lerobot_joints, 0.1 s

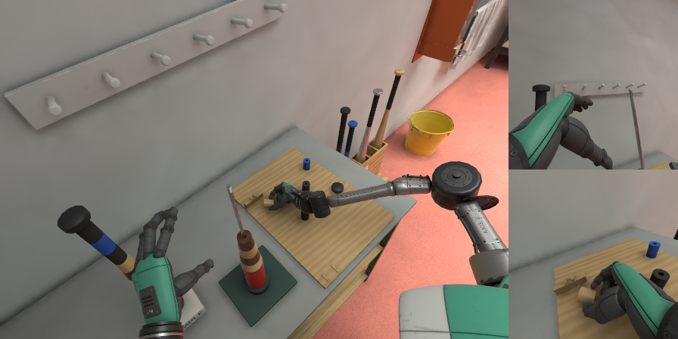R joints 114 45 -114 95 -144 44 -40, 713 -151 33, 45 54 -71, 75 -66 -1, 18, tips 15 24 125, 15 71 125, 6 44 74, -10 40 66, -21 39 60. L joints 80 75 -31 124 70 -31 60, 542 162 412, 55 -71 -44, -66 -5 -75, 96, tips 15 12 123, 21 -106 124, 4 -106 125, -13 -107 122, -28 -104 102. Torso joints 142. Base. Camera 265 175 839, 57 -35 -75, -63 -77 -11
{"right_j1.pos": 113.6, "right_j2.pos": 44.9, "right_j3.pos": -114.4, "right_j4.pos": 95.5, "right_j5.pos": -144.1, "right_j6.pos": 44.0, "right_j7.pos": -39.9, "right_grip.pos": 19, "right_thumb_x.pos": 14.8, "right_thumb_y.pos": 24.2, "right_thumb_z.pos": 124.7, "right_index_x.pos": 15.3, "right_index_y.pos": 71.2, "right_index_z.pos": 125.3, "right_middle_x.pos": 6.3, "right_middle_y.pos": 43.8, "right_middle_z.pos": 74.4, "right_ring_x.pos": -9.8, "right_ring_y.pos": 40.0, "right_ring_z.pos": 66.1, "right_little_x.pos": -21.1, "right_little_y.pos": 39.1, "right_little_z.pos": 59.7, "left_j1.pos": 80.2, "left_j2.pos": 75.1, "left_j3.pos": -30.9, "left_j4.pos": 124.4, "left_j5.pos": 69.9, "left_j6.pos": -31.0, "left_j7.pos": 60.0, "left_grip.pos": 100, "left_thumb_x.pos": 15.0, "left_thumb_y.pos": 12.0, "left_thumb_z.pos": 123.1, "left_index_x.pos": 21.1, "left_index_y.pos": -105.7, "left_index_z.pos": 124.2, "left_middle_x.pos": 4.0, "left_middle_y.pos": -106.2, "left_middle_z.pos": 125.3, "left_ring_x.pos": -12.6, "left_ring_y.pos": -106.9, "left_ring_z.pos": 121.5, "left_little_x.pos": -28.2, "left_little_y.pos": -104.4, "left_little_z.pos": 102.2, "t1.pos": 142.1, "forward.pos": 0.0, "left.pos": 0.0, "turn_left.pos": 0.0}

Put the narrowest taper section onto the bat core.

{"right_j1.pos": 113.1, "right_j2.pos": 44.2, "right_j3.pos": -115.5, "right_j4.pos": 94.9, "right_j5.pos": -145.3, "right_j6.pos": 43.3, "right_j7.pos": -38.3, "right_grip.pos": 12, "right_thumb_x.pos": 14.8, "right_thumb_y.pos": 29.2, "right_thumb_z.pos": 124.8, "right_index_x.pos": 15.3, "right_index_y.pos": 66.2, "right_index_z.pos": 125.3, "right_middle_x.pos": 6.3, "right_middle_y.pos": 43.9, "right_middle_z.pos": 73.7, "right_ring_x.pos": -9.8, "right_ring_y.pos": 40.0, "right_ring_z.pos": 66.2, "right_little_x.pos": -20.9, "right_little_y.pos": 39.1, "right_little_z.pos": 59.8, "left_j1.pos": 79.7, "left_j2.pos": 75.2, "left_j3.pos": -31.0, "left_j4.pos": 124.5, "left_j5.pos": 69.7, "left_j6.pos": -30.6, "left_j7.pos": 60.1, "left_grip.pos": 100, "left_thumb_x.pos": 15.0, "left_thumb_y.pos": 12.0, "left_thumb_z.pos": 123.1, "left_index_x.pos": 21.1, "left_index_y.pos": -105.6, "left_index_z.pos": 124.2, "left_middle_x.pos": 4.0, "left_middle_y.pos": -106.2, "left_middle_z.pos": 125.3, "left_ring_x.pos": -12.6, "left_ring_y.pos": -106.9, "left_ring_z.pos": 121.5, "left_little_x.pos": -28.2, "left_little_y.pos": -104.4, "left_little_z.pos": 102.2, "t1.pos": 143.6, "forward.pos": 0.0, "left.pos": 0.0, "turn_left.pos": 0.0}
